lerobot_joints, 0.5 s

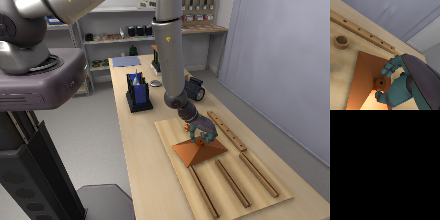R joints -1 71 2 101 6 -29 -5, 557 36 70, 0 0 -100, 100 0 0, 41, tips 15 19 124, 23 75 125, 6 75 125, -10 40 66, -22 39 60. Torso joints 843. Base. Camera 367 -487 578, 7 82 -56, 100 -8 1
{"j1.pos": -1.0, "j2.pos": 70.7, "j3.pos": 2.3, "j4.pos": 100.8, "j5.pos": 6.1, "j6.pos": -28.8, "j7.pos": -5.5, "grip.pos": 43, "thumb_x.pos": 15.0, "thumb_y.pos": 18.7, "thumb_z.pos": 124.5, "index_x.pos": 23.4, "index_y.pos": 75.0, "index_z.pos": 125.2, "middle_x.pos": 6.4, "middle_y.pos": 74.6, "middle_z.pos": 125.3, "ring_x.pos": -9.9, "ring_y.pos": 40.1, "ring_z.pos": 66.3, "little_x.pos": -21.6, "little_y.pos": 39.3, "little_z.pos": 59.7, "t1.pos": 842.8, "forward.pos": 0.0, "left.pos": 0.0, "turn_left.pos": 0.0}

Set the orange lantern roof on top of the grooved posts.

{"j1.pos": -1.0, "j2.pos": 72.8, "j3.pos": 2.3, "j4.pos": 99.5, "j5.pos": 5.9, "j6.pos": -29.6, "j7.pos": -5.4, "grip.pos": 36, "thumb_x.pos": 14.9, "thumb_y.pos": 23.7, "thumb_z.pos": 124.5, "index_x.pos": 23.4, "index_y.pos": 71.0, "index_z.pos": 125.2, "middle_x.pos": 6.3, "middle_y.pos": 69.6, "middle_z.pos": 125.3, "ring_x.pos": -10.0, "ring_y.pos": 40.2, "ring_z.pos": 66.2, "little_x.pos": -21.4, "little_y.pos": 39.4, "little_z.pos": 59.8, "t1.pos": 842.8, "forward.pos": -0.1, "left.pos": 0.0, "turn_left.pos": 0.0}
